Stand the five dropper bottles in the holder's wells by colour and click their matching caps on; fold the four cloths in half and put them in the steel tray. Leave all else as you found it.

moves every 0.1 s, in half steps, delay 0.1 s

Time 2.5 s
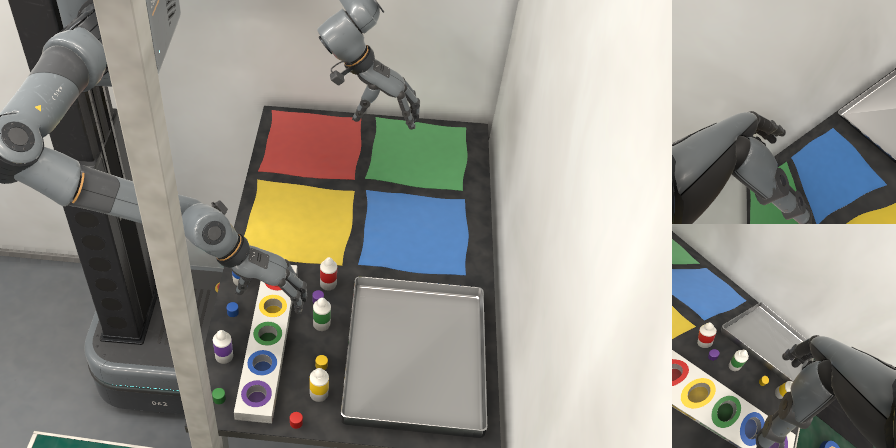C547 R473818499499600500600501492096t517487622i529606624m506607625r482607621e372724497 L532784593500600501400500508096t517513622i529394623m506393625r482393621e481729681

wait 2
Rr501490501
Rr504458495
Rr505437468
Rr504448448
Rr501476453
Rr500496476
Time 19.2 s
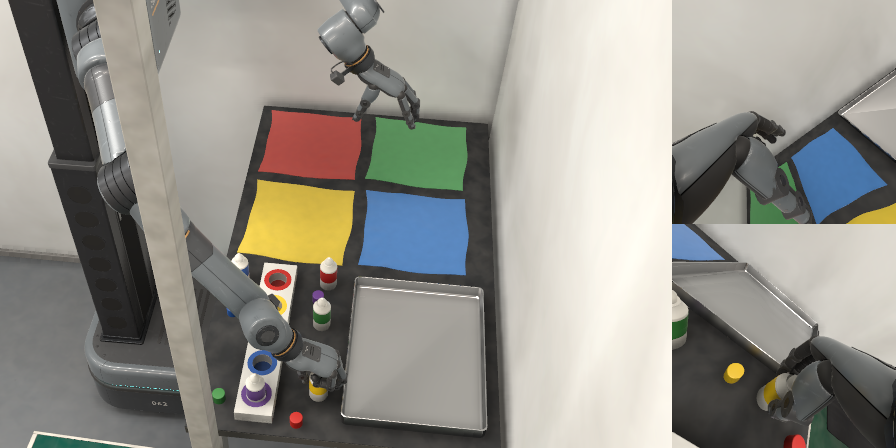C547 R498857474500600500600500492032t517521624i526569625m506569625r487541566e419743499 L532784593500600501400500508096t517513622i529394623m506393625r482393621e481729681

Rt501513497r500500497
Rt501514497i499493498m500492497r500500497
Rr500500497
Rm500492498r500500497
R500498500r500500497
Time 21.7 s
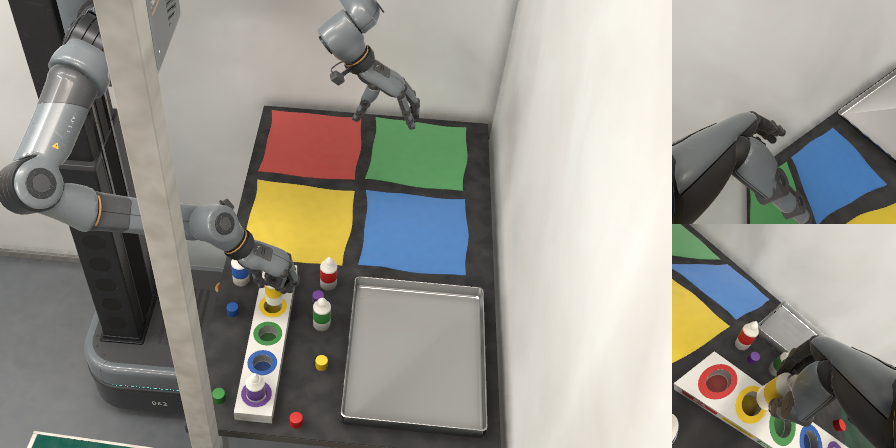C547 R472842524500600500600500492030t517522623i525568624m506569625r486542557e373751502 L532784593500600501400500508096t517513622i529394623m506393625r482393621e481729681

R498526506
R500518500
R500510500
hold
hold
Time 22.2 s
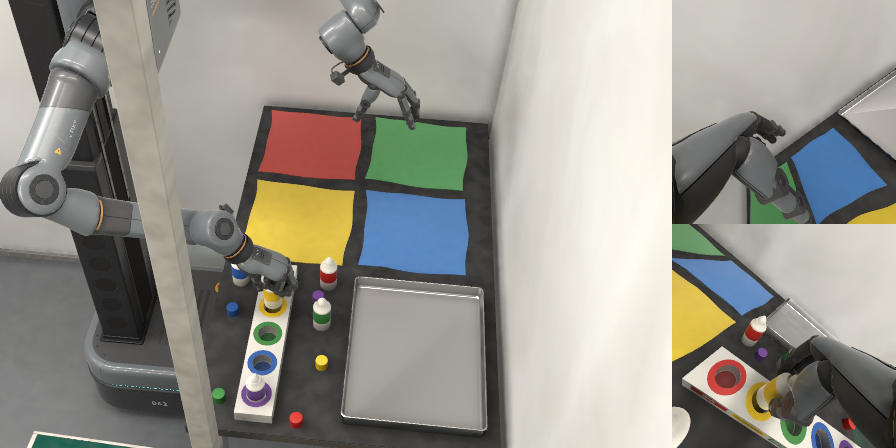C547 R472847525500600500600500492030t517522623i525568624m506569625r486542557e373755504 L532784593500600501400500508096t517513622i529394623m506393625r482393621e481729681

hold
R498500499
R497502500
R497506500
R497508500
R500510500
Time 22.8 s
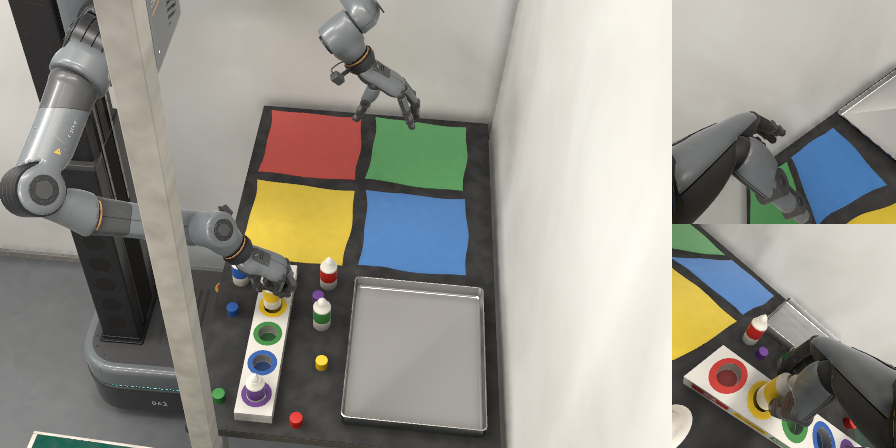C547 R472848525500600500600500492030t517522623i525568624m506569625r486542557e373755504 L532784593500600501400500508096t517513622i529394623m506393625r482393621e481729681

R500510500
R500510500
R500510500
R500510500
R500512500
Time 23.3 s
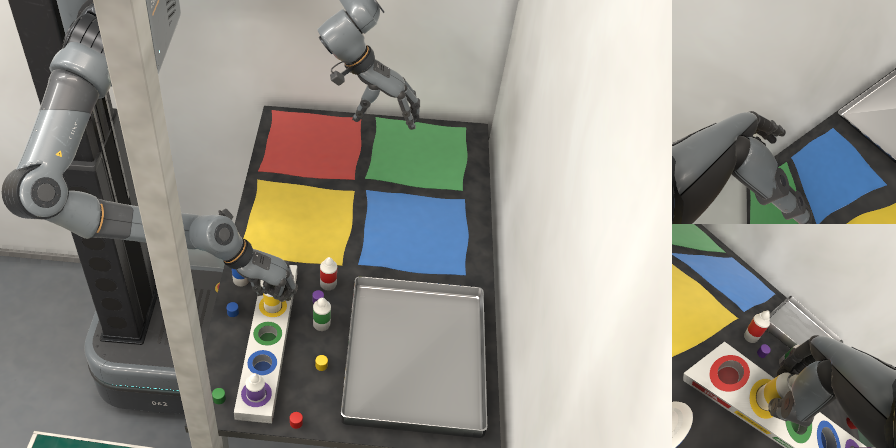C547 R472851525500600500600500492030t517522623i525568624m506569625r486542557e373758505 L532784593500600501400500508096t517513622i529394623m506393625r482393621e481729681

R500512500
R499510502
R500508500
R500508500
R500508500
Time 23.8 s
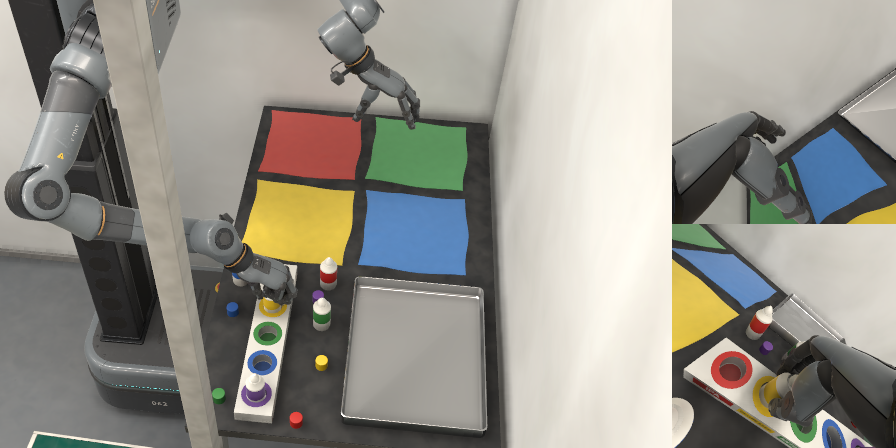C547 R472854525500600500600500492030t517522623i525568624m506569625r486542557e373760507 L532784593500600501400500508096t517513622i529394623m506393625r482393621e481729681

R500508500
R500508500
R500506500
R497508500
R498500499
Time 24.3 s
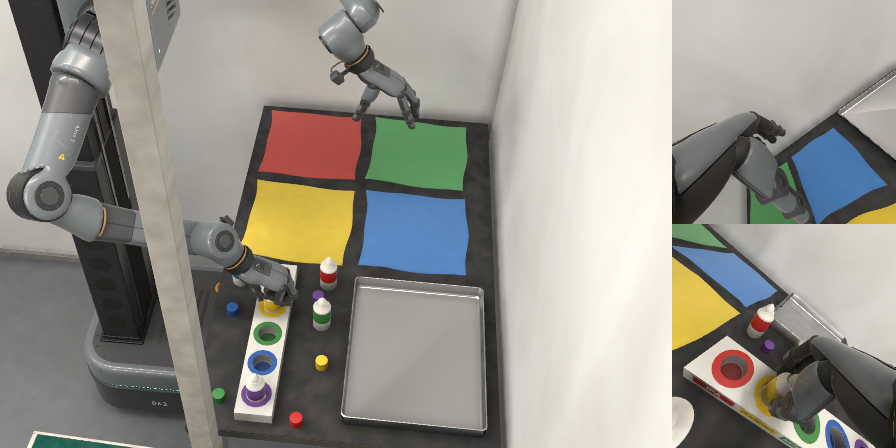C547 R472855525501600500600499492030t517522623i525568624m506569625r486542557e373761507 L532784593500600501400500508096t517513622i529394623m506393625r482393621e481729681

R498498499
hold
R500500500
hold
hold
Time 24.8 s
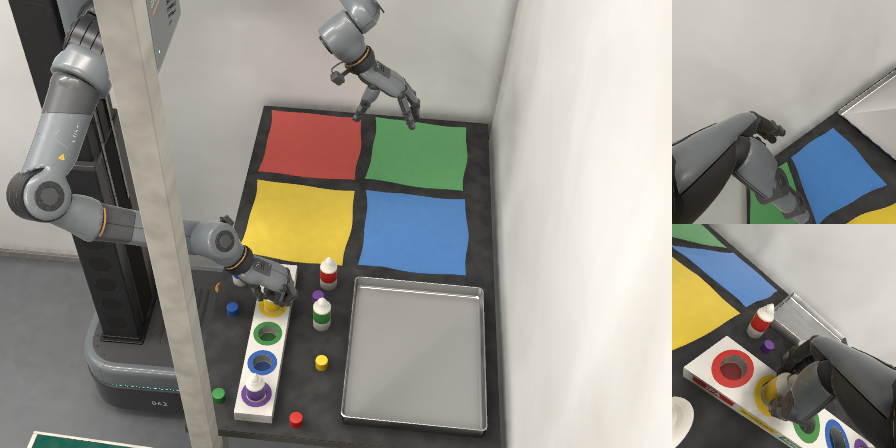C547 R472855525500600500600500492030t517522623i525568624m506569625r486542557e373761507 L532784593500600501400500508096t517513622i529394623m506393625r482393621e481729681

Rt500507499i500497500m500496499
Rt500501500i500499500m500499500
Rt500499500i500501500m500501500
Rt500499500i500502500m500502500
Rt500498500i500503500m500502500
Rt500498500i500503500m500503500
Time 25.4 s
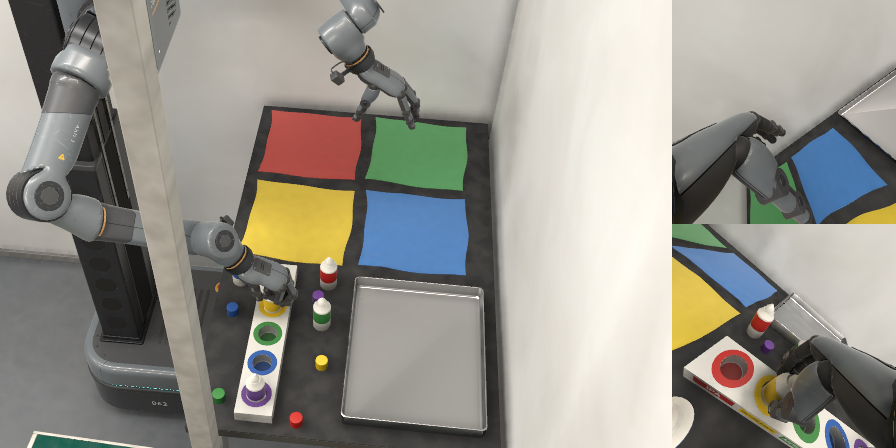C547 R472855525500600500600500492034t517519624i526570624m506571625r486542557e373761507 L532784593500600501400500508096t517513622i529394623m506393625r482393621e481729681

Rt500492500i501508500m500510500r500499504
Rt500490500i501512500m500513499r500498506
Rt500492500r500498507
Rt500496500r500499505
Rr500500504
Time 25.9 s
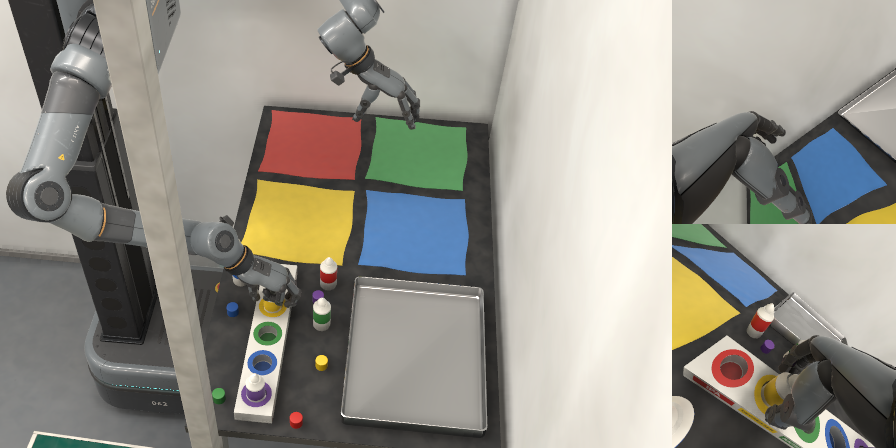C547 R472855525500600500600500492057t517510624i527582624m506584624r487540563e373761507 L532784593500600501400500508096t517513622i529394623m506393625r482393621e481729681

Ri500501500
Rr500500502
hold
hold
R500490500
R499478502
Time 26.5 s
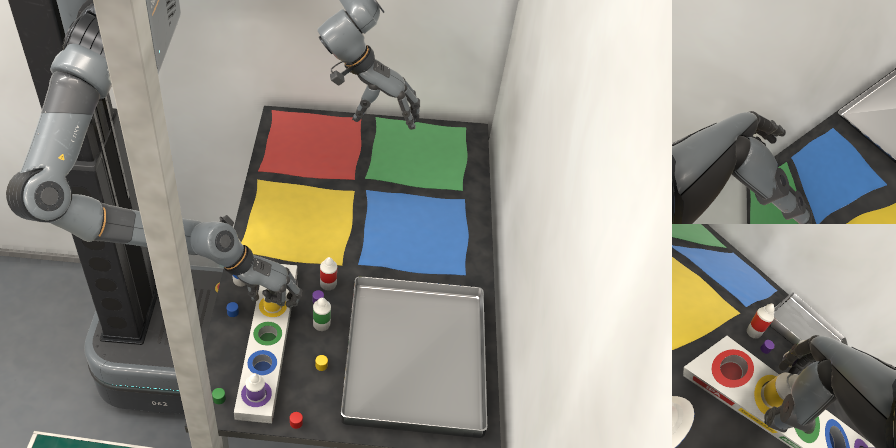C547 R472855525500600500600500492058t516509624i527584624m506584624r487540567e373761507 L532784593500600501400500508096t517513622i529394623m506393625r482393621e481729681

R500464500
R500450500
R499434502
R494426508
R478436528
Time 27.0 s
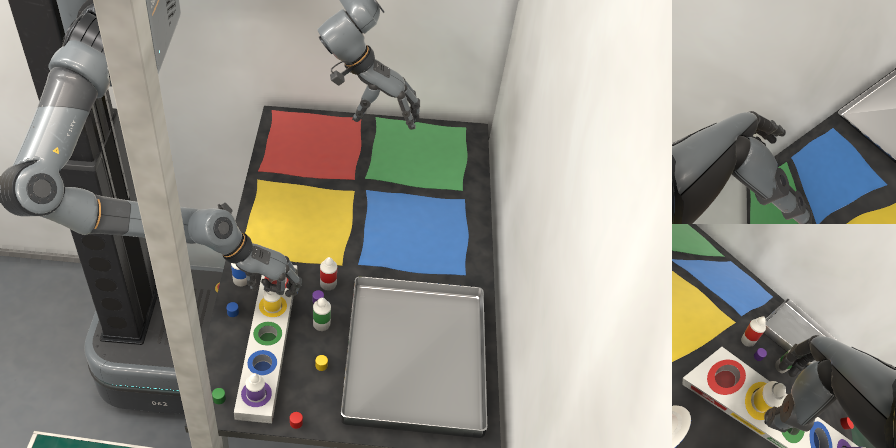C547 R472844525500600500600500492058t516509624i527584624m506584624r487540567e372753503 L532784593500600501400500508096t517513622i529394623m506393625r482393621e481729681

R459456549
R446478564e460496514
R441494571e457510522
R440508569
R446522562
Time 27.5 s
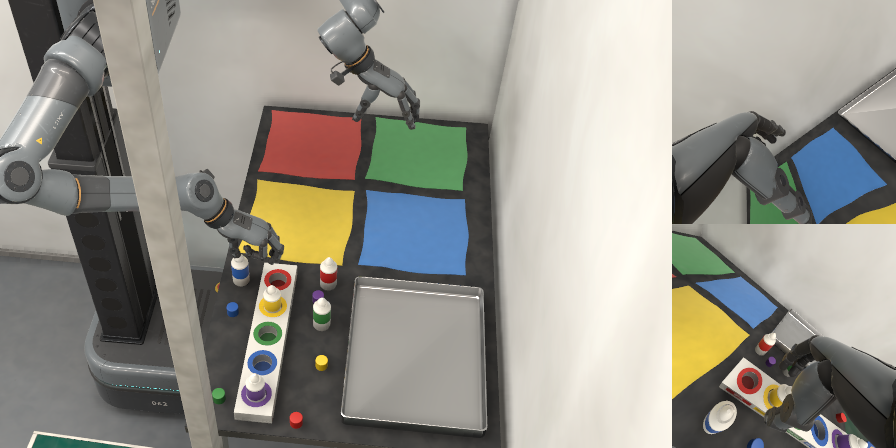C547 R461833538500600500600500492058t516509624i527584624m506584624r487540567e363747504 L532784593500600501400500508096t517513622i529394623m506393625r482393621e481729681

R465546541
R484568520
R497570508
R499562502e507536521
R500550500
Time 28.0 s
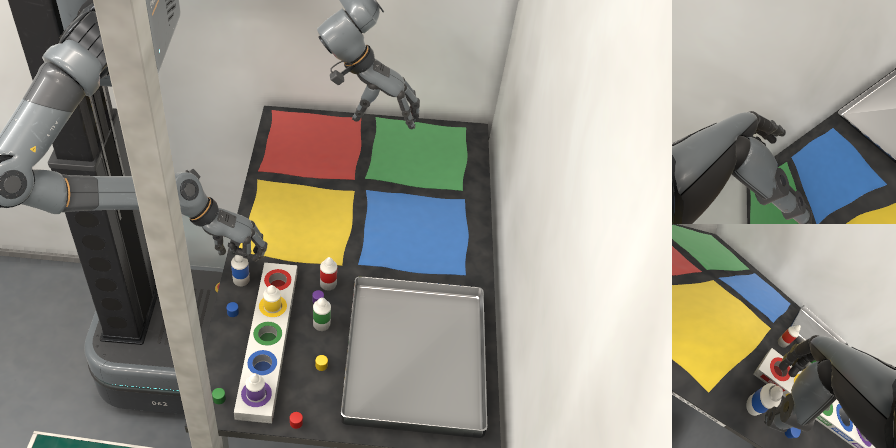C547 R452848548500600500600500492058t516509624i527584624m506584624r487540567e356760515 L532784593500600501400500508096t517513622i529394623m506393625r482393621e481729681

R500538500
R498526499
R500516500
R500508500
hold
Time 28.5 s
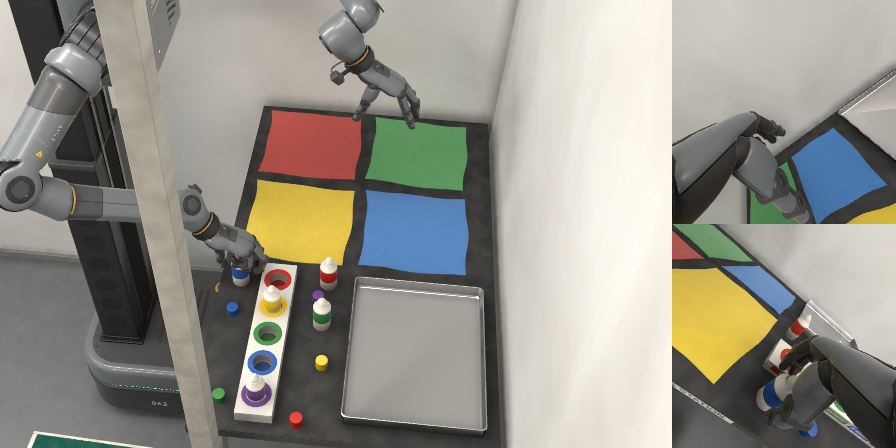C547 R452856548500600500600500492058t516509624i527584624m506584624r487540567e357764518 L532784593500600501400500508096t517513622i529394623m506393625r482393621e481729681

R500500500
hold
Rt500503500i500497500m500498500
Rt500505500i499495500m500495500
Ri499495500
Rt500504500i500495500m500495500
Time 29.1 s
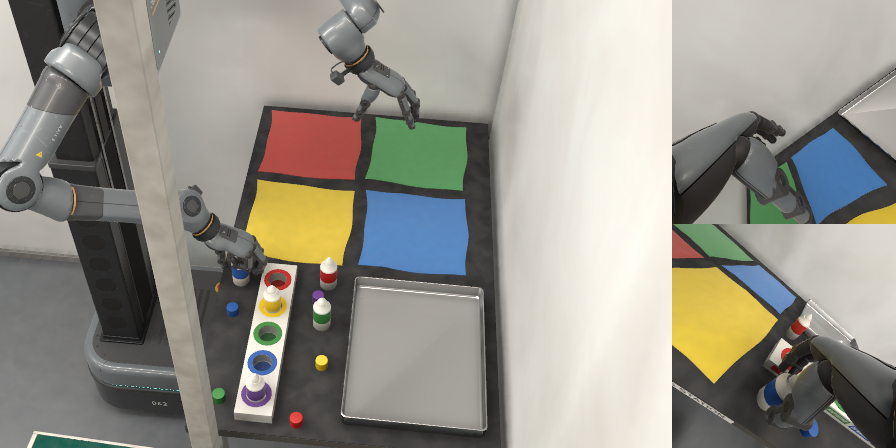C547 R452857548500600500600500492051t517513624i527580624m506581624r487540567e357765518 L532784593500600501400500508096t517513622i529394623m506393625r482393621e481729681

Rt500504500i500495500m500495500
R500500500t500504500i500495500m500495500
Rt500504500i500495500m500496500
Rt500504500i500496500m500496500
Rt500504500i500496500m500496500
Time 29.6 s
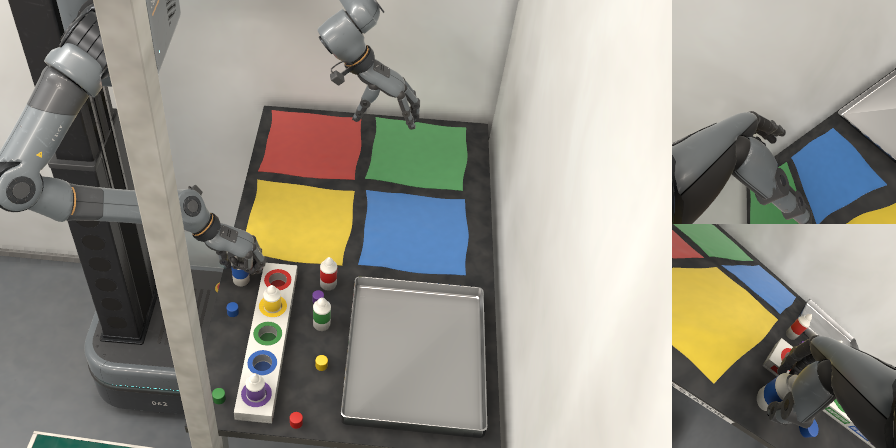C547 R452857548500600500600500492038t517518624i526572624m506574624r487540567e357765518 L532784593500600501400500508096t517513622i529394623m506393625r482393621e481729681

Rt500504500i500496500m500496500
Rt500505500i500496500m500496500
Rt500501500i500496500m500496500
Rt500503500i500499500m500499500
Rt501508498i500498499m500498499r500500498
Rt501514497i500496499m500496498r500500497
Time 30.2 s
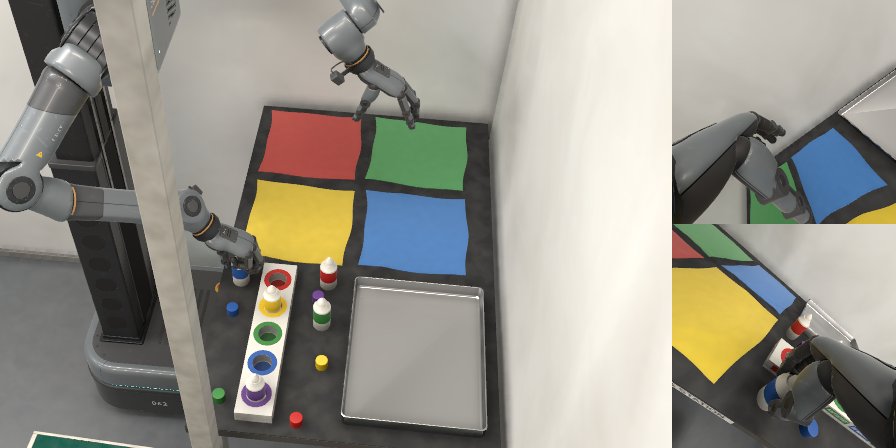C547 R452857548500600500600500492032t517521624i526569625m506570625r487540566e357765518 L532784593500600501400500508096t517513622i529394623m506393625r482393621e481729681

Rt501514497i500495499m500495498
Ri499493498m500493498r500500497
Rr500500497
hold
Rr500500497
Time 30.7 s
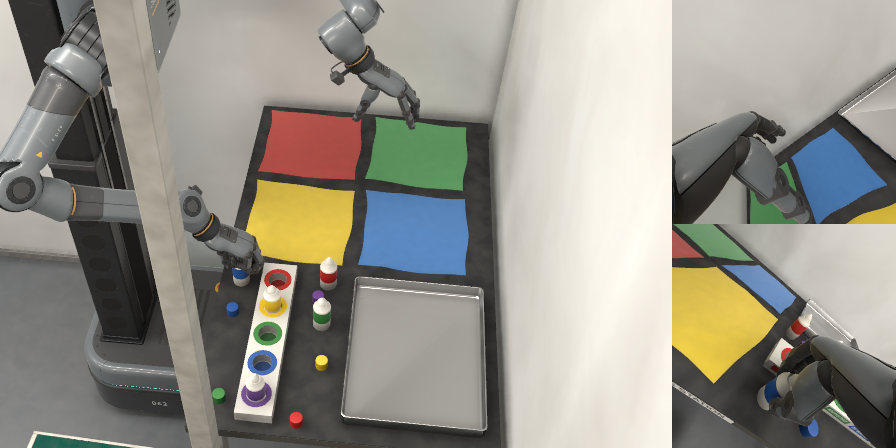C547 R452857548500600500600500492030t517523623i525568624m506570624r487540562e357765518 L532784593500600501400500508096t517513622i529394623m506393625r482393621e481729681

hold
R500498500
R500490500r500501498
R500480500
R500466500
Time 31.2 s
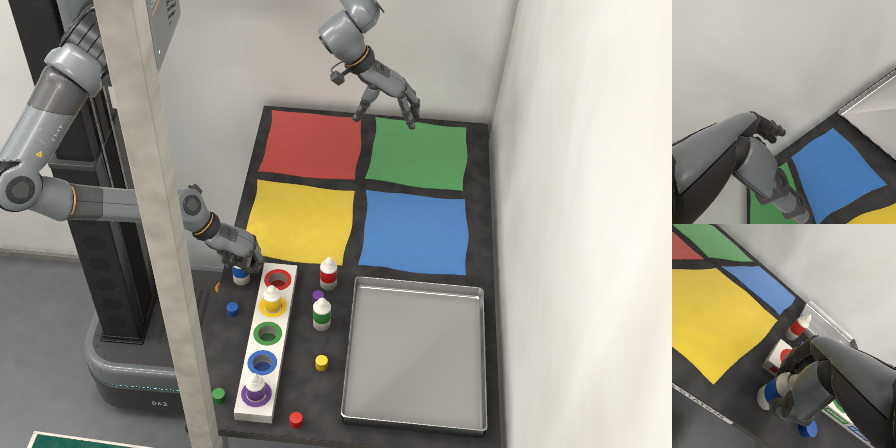C547 R452855548500600500600500492030t517523623i525568624m506570624r487541558e357763517 L532784593500600501400500508096t517513622i529394623m506393625r482393621e481729681

R500452500i500494499r500501498
R499438494499500502500
R501434483
R502450456e506442467
R505476430e508442468
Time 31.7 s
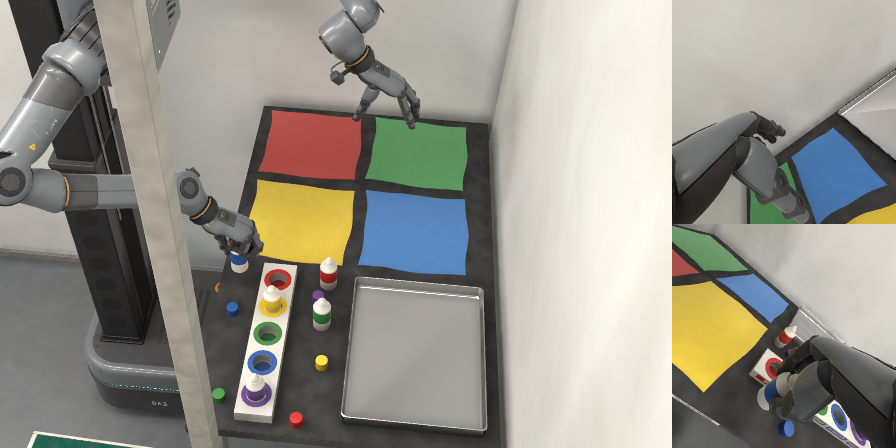C547 R453840543500600500600500492030t517523623i525568624m506570624r487542556e356751510 L532784593500600501400500508096t517513622i529394623m506393625r482393621e481729681

R505492417e508448473
R506496413e509454479
R507498414e512460482
R510498416e514466483
R518498417e525474482
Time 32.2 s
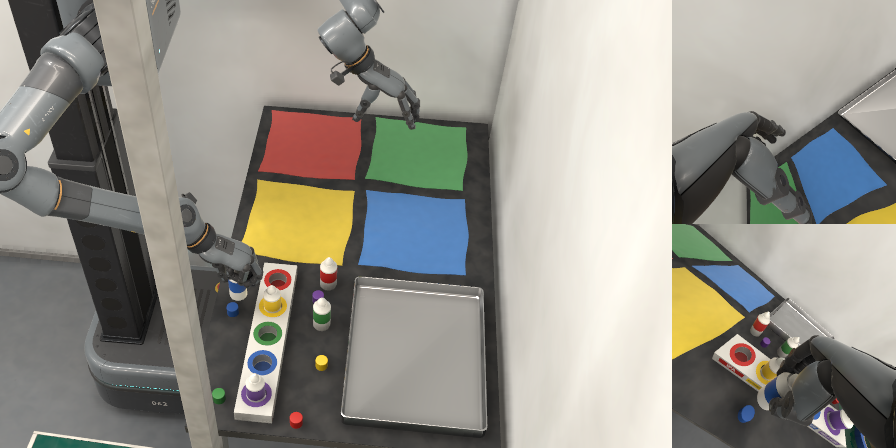C547 R454839520500600500600500492030t517523623i525568624m506570624r487542556e360739504 L532784593500600501400500508096t517513622i529394623m506393625r482393621e481729681

R529498418e535478479
R535500421e543480478
R538502423e545482479
R537502427e548488482
R532500434
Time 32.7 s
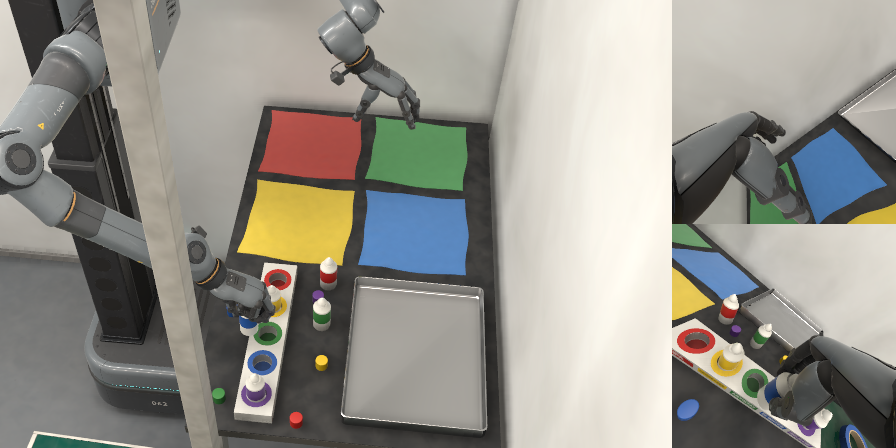C547 R463839498500600500600500492030t517523623i525568624m506570624r487542556e371734498 L532784593500600501400500508096t517513622i529394623m506393625r482393621e481729681

R526506444
R521516458
R512526476
R505530491
R500526500
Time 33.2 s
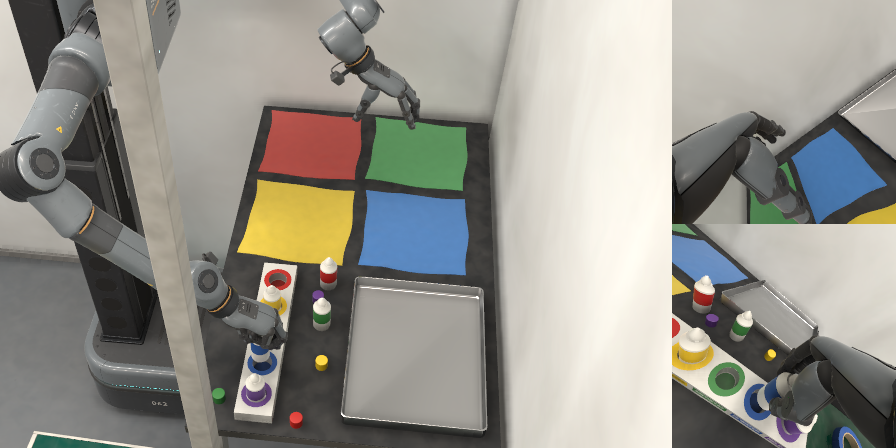C547 R468844488500600500600500492030t517523623i525568624m506570624r487542556e378737496 L532784593500600501400500508096t517513622i529394623m506393625r482393621e481729681

R499516502
hold
R500500500
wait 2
R500500500
R502504501
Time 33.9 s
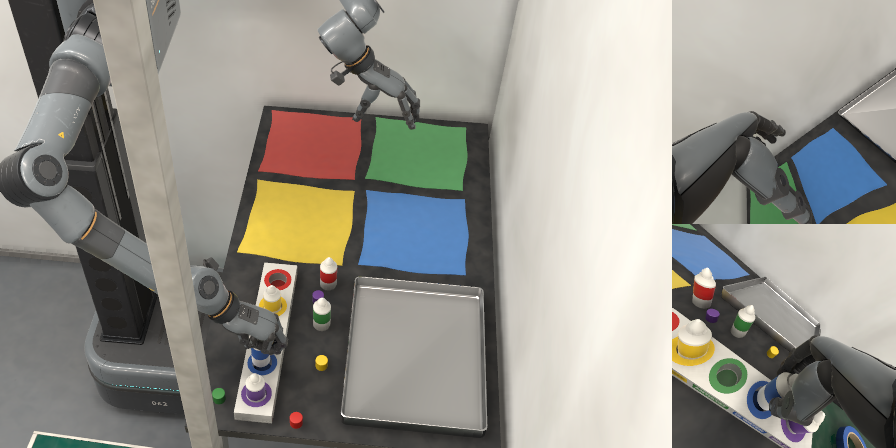C547 R468847488500600500600500492030t517523623i525568624m506570624r487542556e378739497 L532784593500600501400500508096t517513622i529394623m506393625r482393621e481729681

R502506501
R502508501
R500510503
R499510502
R498510499
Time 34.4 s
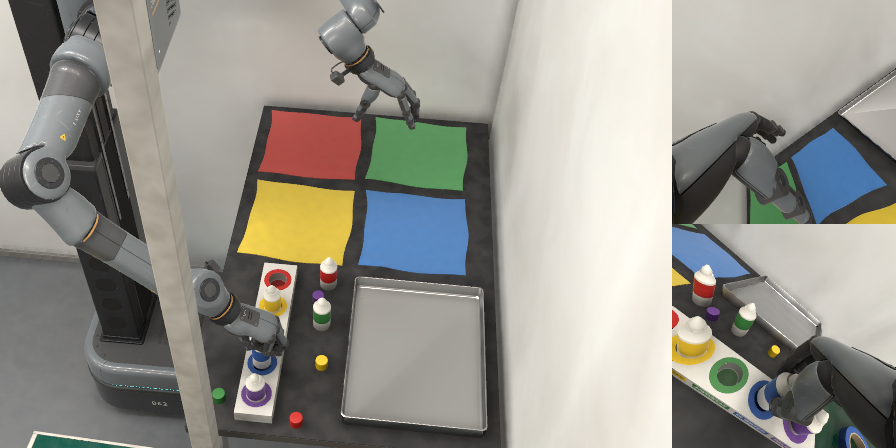C547 R468849488500600500600500492030t517523623i525568624m506570624r487542556e379742497 L532784593500600501400500508096t517513622i529394623m506393625r482393621e481729681

R500510500
R500510500
R500510500
R500510500
R500510500
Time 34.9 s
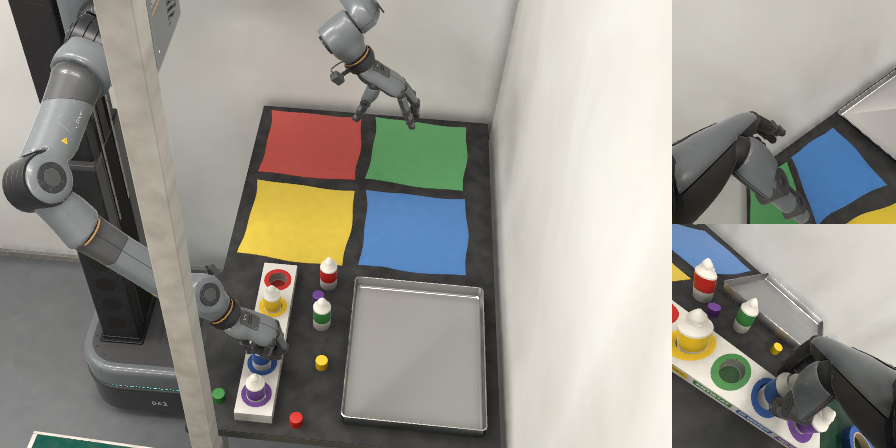C547 R468852488500600500600500492030t517523623i525568624m506570624r487542556e379745498 L532784593500600501400500508096t517513622i529394623m506393625r482393621e481729681

R499510502
R499510502
R500508500
R500506500
R500508500
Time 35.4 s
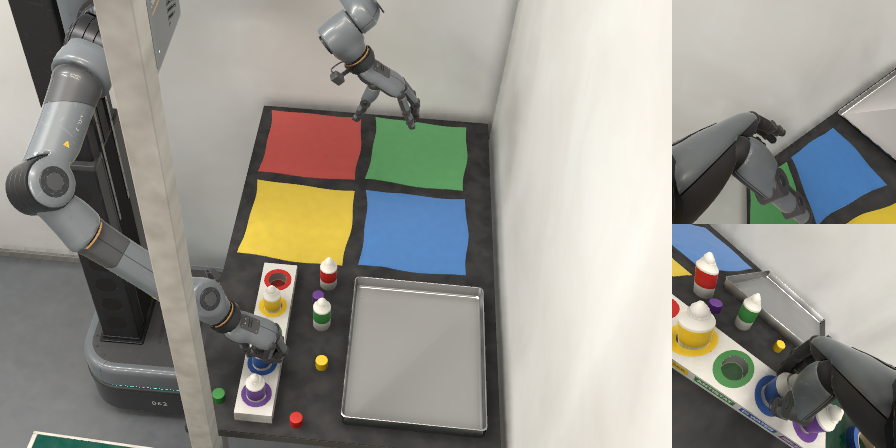C547 R468855488500600500600500492030t517523623i525568624m506570624r487542556e380747499 L532784593500600501400500508096t517513622i529394623m506393625r482393621e481729681

R500508500
R499498502
hold
hold
hold
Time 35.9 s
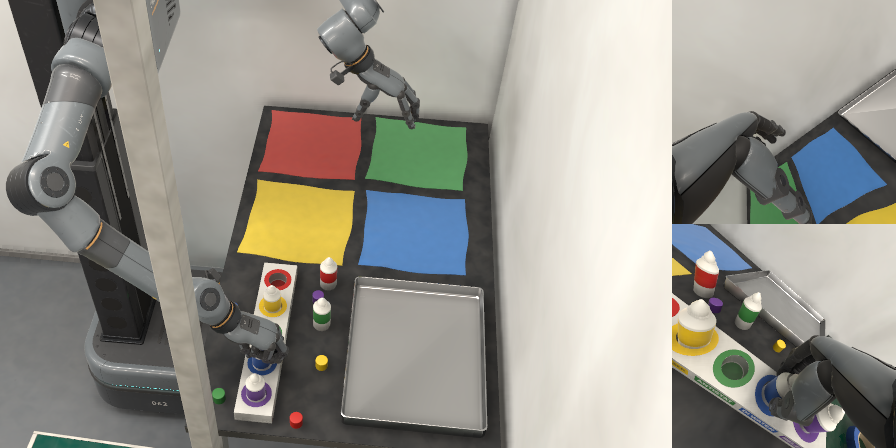C547 R468855488500600500600500492030t517523623i525568624m506570624r487542556e380747499 L532784593500600501400500508096t517513622i529394623m506393625r482393621e481729681

hold
hold
R500500500t500509498i500496499m500496498r500501500
Rt500503500i500499500m500499500r500501500
Rt500499500i500501500m500501500r500499500
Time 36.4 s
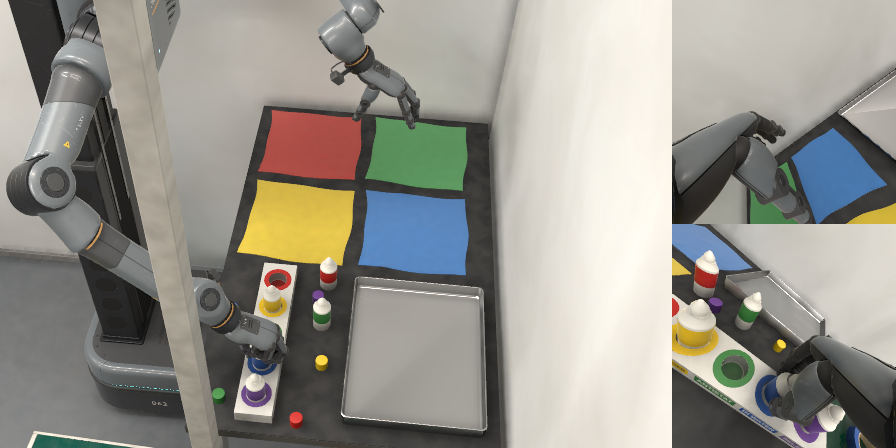C547 R468855488500600500600500492030t516522623i525568624m506570624r486543556e380747499 L532784593500600501400500508096t517513622i529394623m506393625r482393621e481729681

Rt500499500i500501500m500501500r500499500
Rt500498500i500502500m500502500
Rt500498500i500503500m500503500
Rt500494500i501507500m500506500r500500502
Rt501489500i501512500m500511500r500499505
Rt501491500i501511500m500510500r500499505
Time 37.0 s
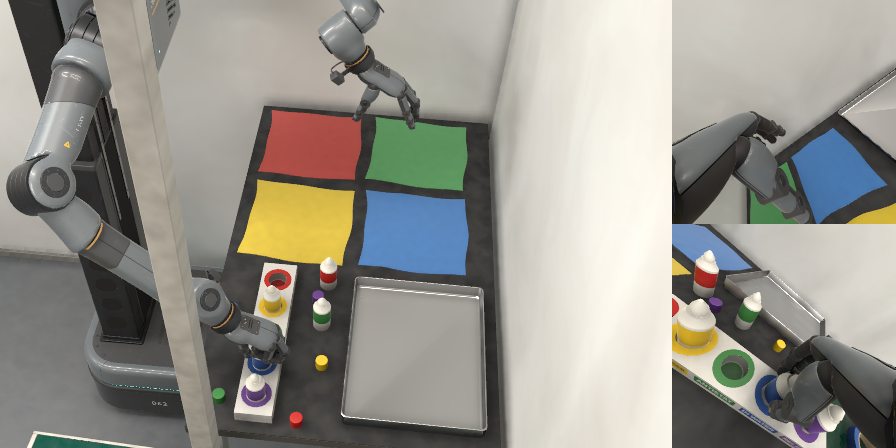C547 R468855488500600500600500492041t516517624i526574625m506576624r487542557e380747499 L532784593500600501400500508096t517513622i529394623m506393625r482393621e481729681

Rr500499506
Rt500498500r500499505
Rr500500504
Rr500500503
hold
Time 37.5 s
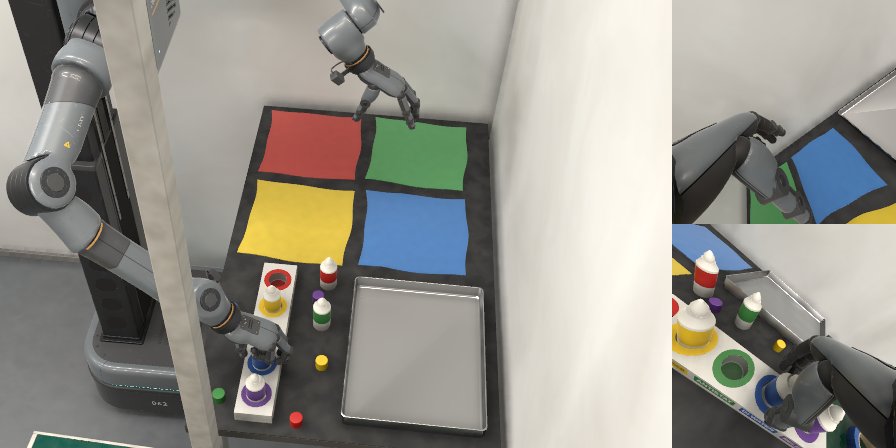C547 R468855488500600500600500492058t517509624i527583624m506584624r487540566e380747499 L532784593500600501400500508096t517513622i529394623m506393625r482393621e481729681

hold
R500492500
R500480500
R500468500
R500456500
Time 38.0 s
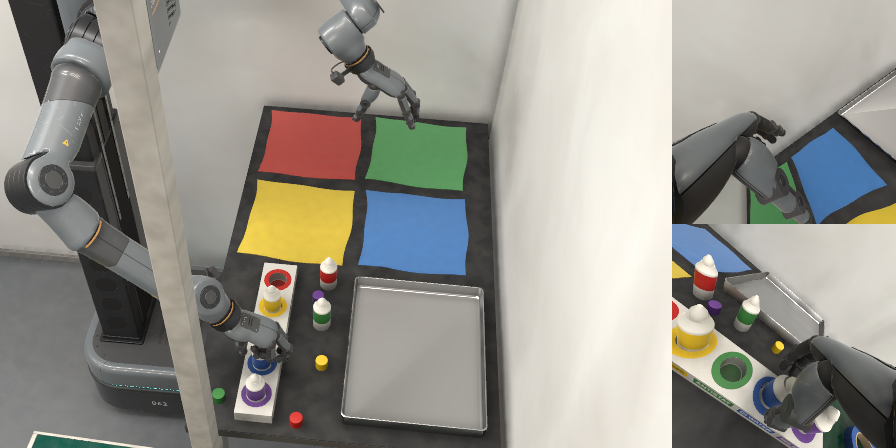C547 R468851488500600500600500492058t517509624i527583624m506584624r487540567e379744498 L532784593500600501400500508096t517513622i529394623m506393625r482393621e481729681

R499442502
R502432504
R516434518
R534444535
R548466549
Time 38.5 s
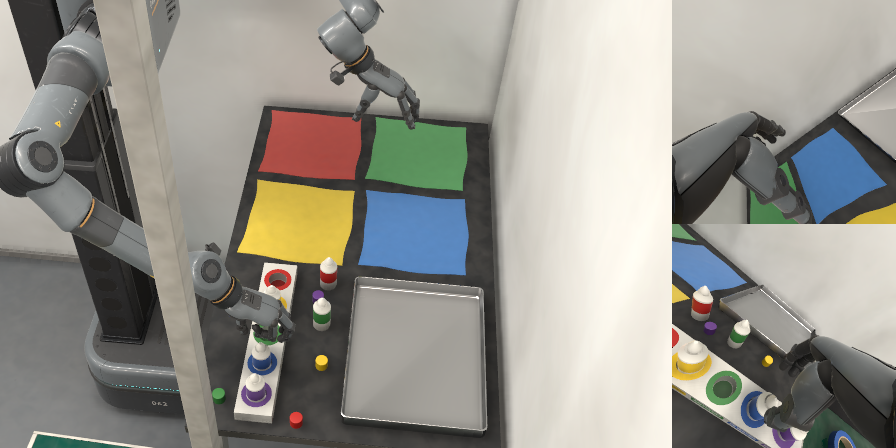C547 R472835492500600500600500492058t517509624i527583624m506584624r487540567e380729495 L532784593500600501400500508096t517513622i529394623m506393625r482393621e481729681

R559488557
R564498561
R561500561
R561500561
R559502560501500498500
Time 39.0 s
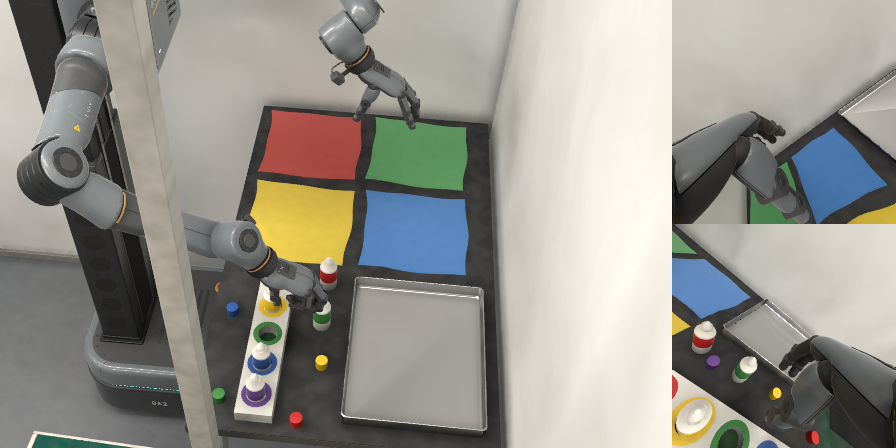C547 R489834508499600500600501492058t517509624i527583624m506584624r487540567e391737495 L532784593500600501400500508096t517513622i529394623m506393625r482393621e481729681

R554516554
R548534546
R529552528
R510564510
R500562503
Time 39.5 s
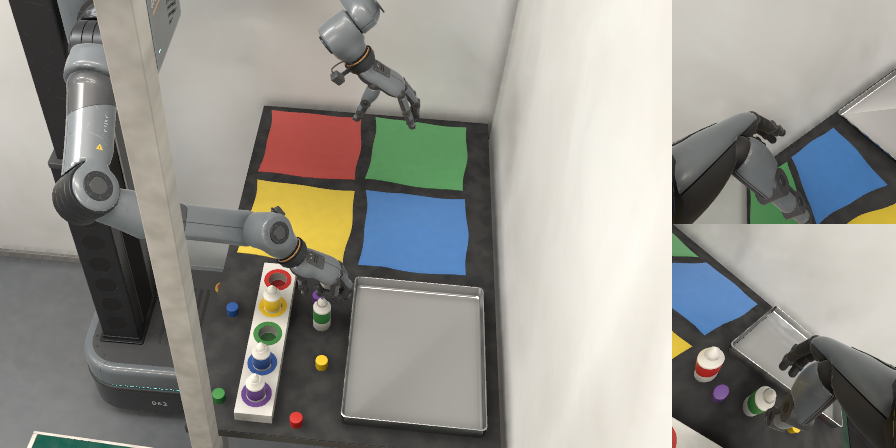C547 R499844518500600500600500492058t517509624i527583624m506584624r487540567e398754500 L532784593500600501400500508096t517513622i529394623m506393625r482393621e481729681

R497554500
R498542499
R500534500
R500522500
R500514500
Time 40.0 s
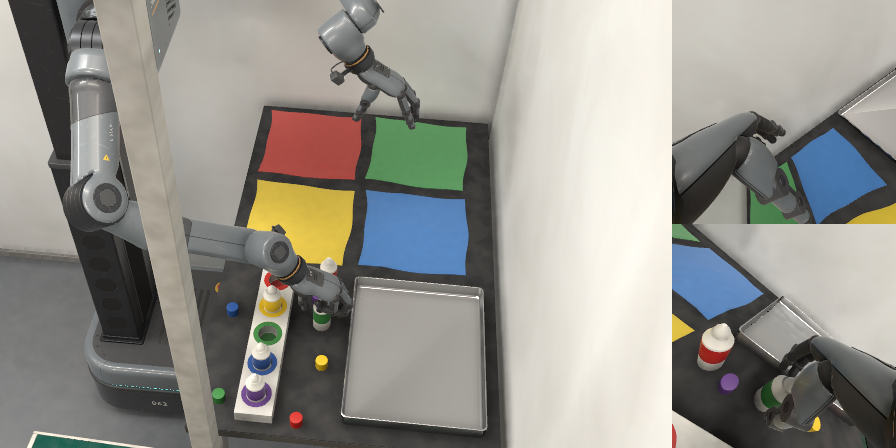C547 R499856518500600500600500492058t517509624i527583624m506584624r487540567e399762504 L532784593500600501400500508096t517513622i529394623m506393625r482393621e481729681

R498508499
R500502500
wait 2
Rt500503500i500497500m500497500
Rt500505500i499495500m500495500
Rt500505500
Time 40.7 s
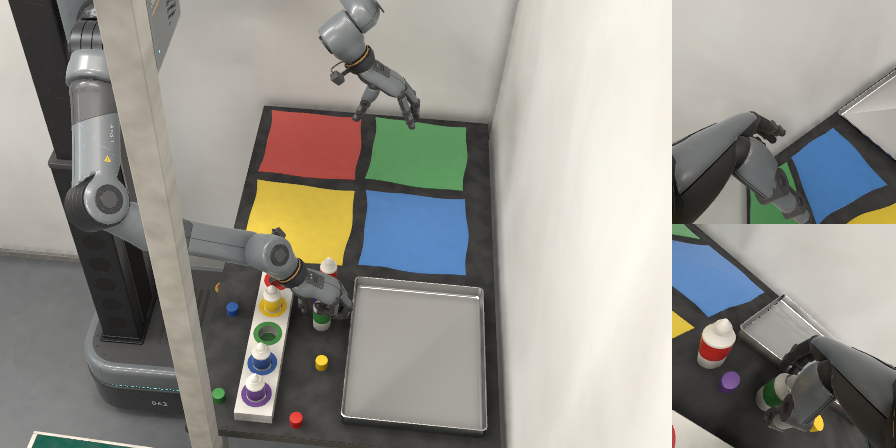C547 R499857518500600500600500492055t517510624i527582624m506583624r487540567e399763505 L532784593500600501400500508096t517513622i529394623m506393625r482393621e481729681

Rt500504500i500495500m500495500
Rt500504500i500495500m500495500
Rt500504500i500495500m500495500
Rt500504500i500495500m500495500
Rt500504500i500495500m500496500
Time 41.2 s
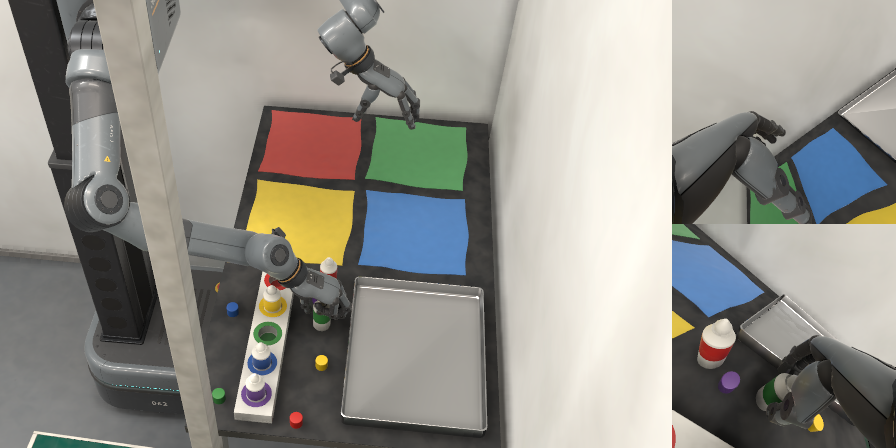C547 R499857518500600500600500492042t517516624i526575625m506575624r487540567e399763505 L532784593500600501400500508096t517513622i529394623m506393625r482393621e481729681

Rt500504500i500496500m500496500
Rt500504500i500496500m500496500
Rt500505500i500496500m500496500
Rt499500500i500501500m500498500
Rt500505499i500498500r500500499
Rt501510498i500496499m500497499r500500497
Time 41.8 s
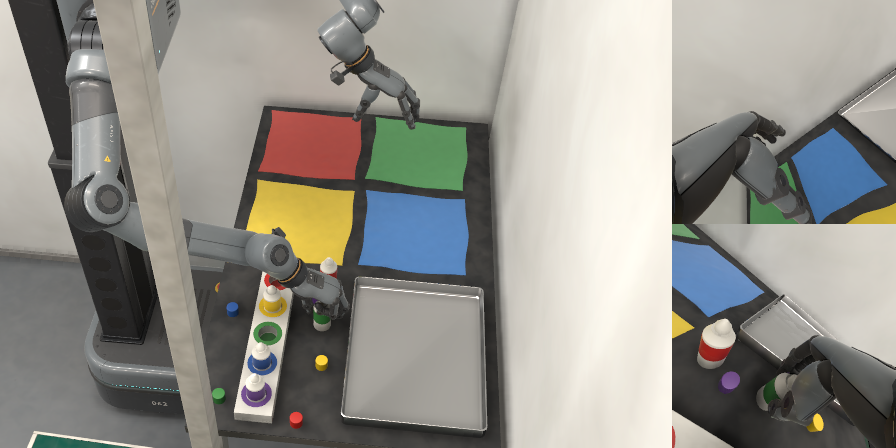C547 R499857518500600500600500492033t517520624i526570625m506570625r487540567e399763505 L532784593500600501400500508096t517513622i529394623m506393625r482393621e481729681

Rt501515497i499494499m500495498
Rt501513497r500500497
Rt501514497i499492498m500493498r500500497
Rr500500497
Rr500500497
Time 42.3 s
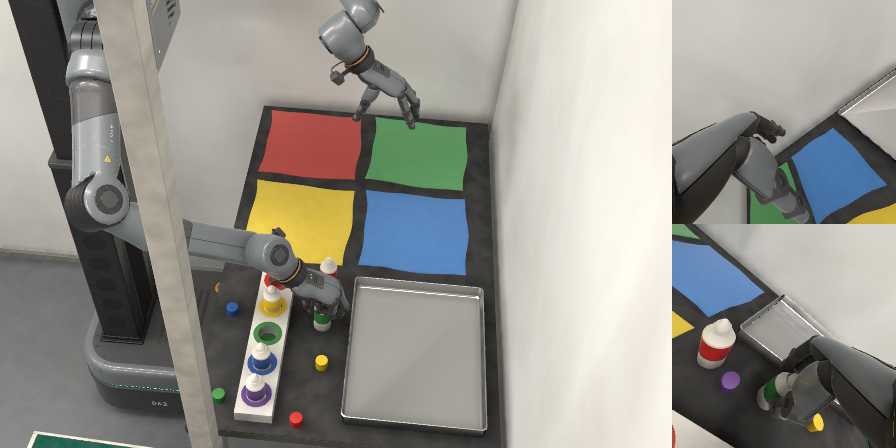C547 R499857518500600500600500492030t517523623i526569625m506569624r487540562e399763505 L532784593500600501400500508096t517513622i529394623m506393625r482393621e481729681

R500498500r500500497
R499490502e503488492
R499478502r500501498
R500462500
R496452499
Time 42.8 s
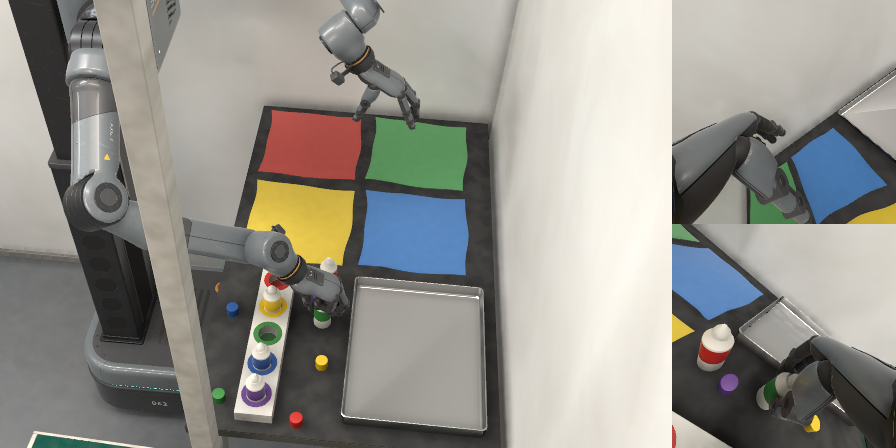C547 R499852518500600500600500492030t517522623i526569625m506569624r487541558e399759502 L532784593500600501400500508096t517513622i529394623m506393625r482393621e481729681

R482444493r500501498
R466444485499500502500
R443464478
R426488471
R420500469
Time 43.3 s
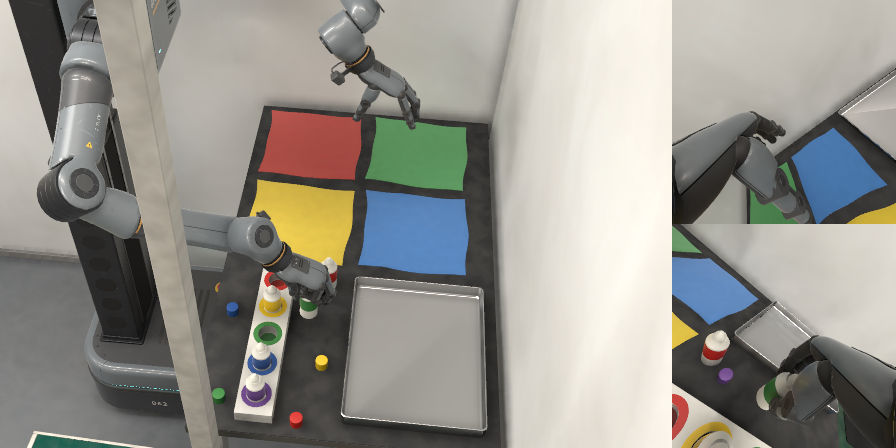C547 R487841513500600499600500492030t517522623i526569625m506569624r487542556e389746497 L532784593500600501400500508096t517513622i529394623m506393625r482393621e481729681

R424500470
R436500474
R448504479
R466516485
R481526492
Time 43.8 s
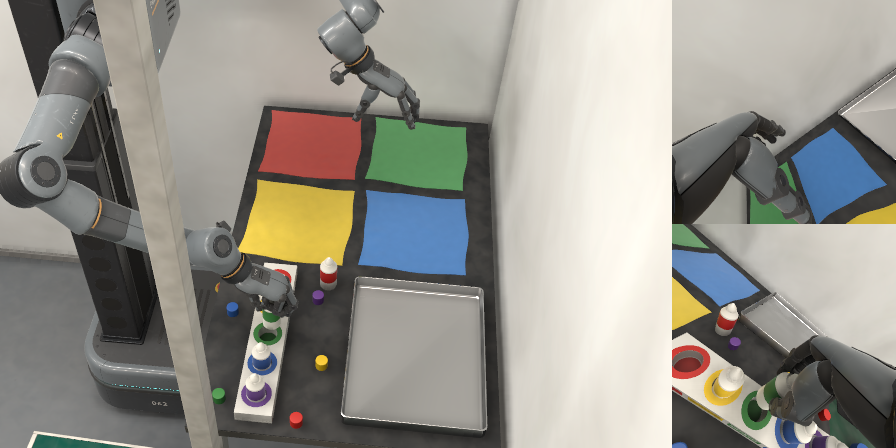C547 R472842507500600500600500492030t517522623i526569625m506569624r487542556e378740497 L532784593500600501400500508096t517513622i529394623m506393625r482393621e481729681

R492524497
R498516499
R500508500
hold
hold
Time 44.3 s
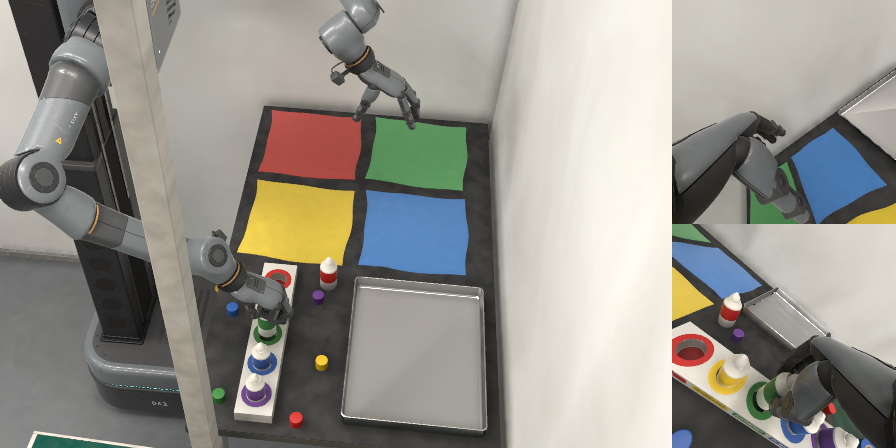C547 R470847507500600500600500492030t517522623i526569625m506569624r487542556e376744499 L532784593500600501400500508096t517513622i529394623m506393625r482393621e481729681

R500498500
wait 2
R500500500
R500504500
R500506500
R501508498
R501510498
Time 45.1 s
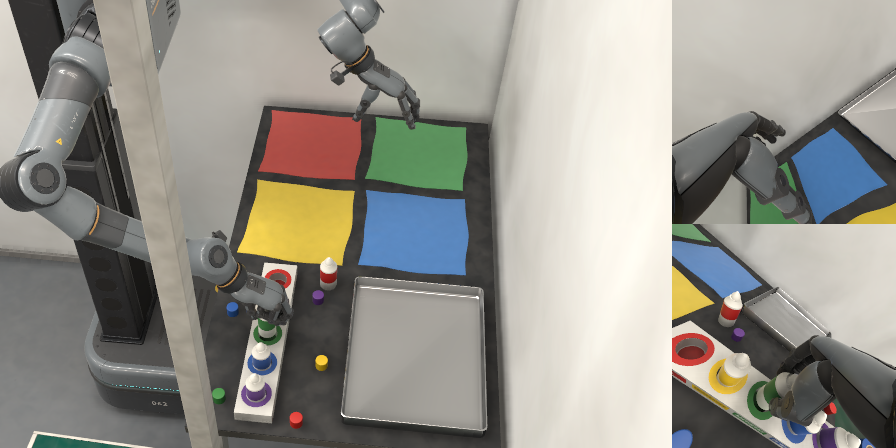C547 R470848507500600500600500492030t517522623i526569625m506569624r487542556e376746499 L532784593500600501400500508096t517513622i529394623m506393625r482393621e481729681

R500510500
R499510502
R499510502
R498510499
R500510500
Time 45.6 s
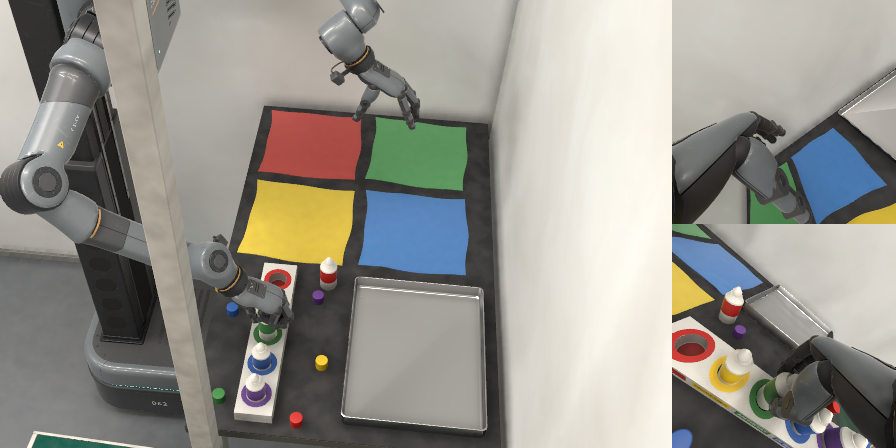C547 R470851506500600500600500492030t517522623i526569625m506569624r487542556e376748500 L532784593500600501400500508096t517513622i529394623m506393625r482393621e481729681

R500510500
R500510500
R500510500
R500508500
R499506502
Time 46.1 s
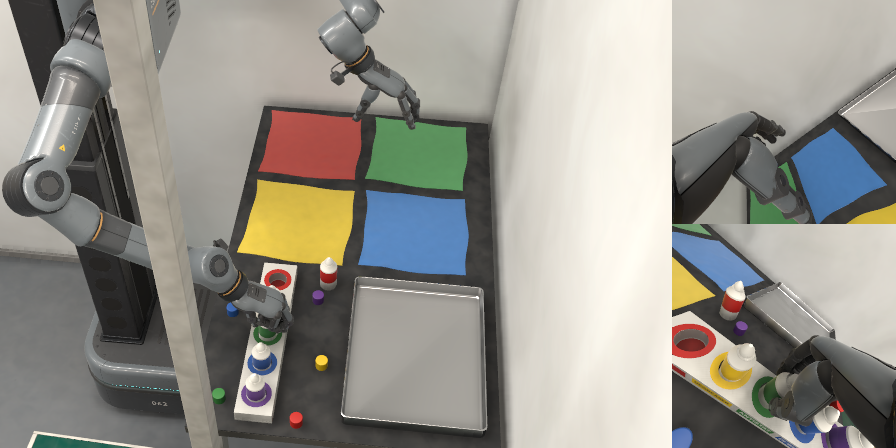C547 R470854506499600500600501492030t517522623i526569625m506569624r487542556e376751501 L532784593500600501400500508096t517513622i529394623m506393625r482393621e481729681

R499506502
R500508500
R500508500
R500498500
R500498500
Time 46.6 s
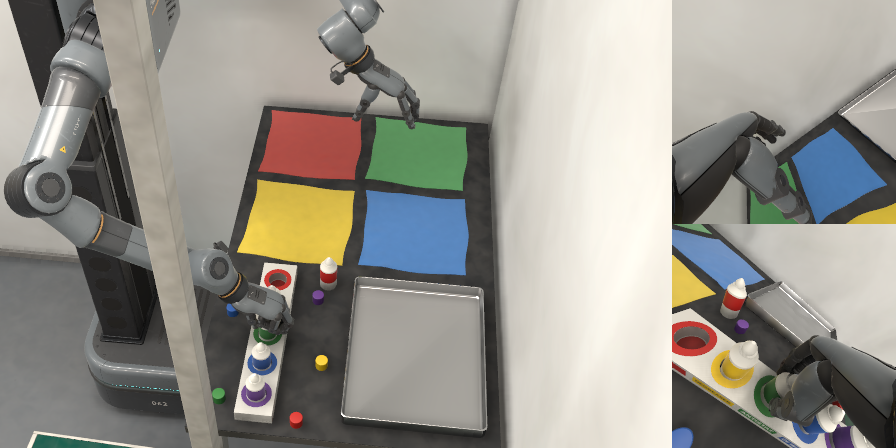C547 R470855506500600500600500492030t517522623i525569624m506569624r487542556e376752502 L532784593500600501400500508096t517513622i529394623m506393625r482393621e481729681

hold
hold
hold
hold
Rt501509498i500495499m500495498r500501500
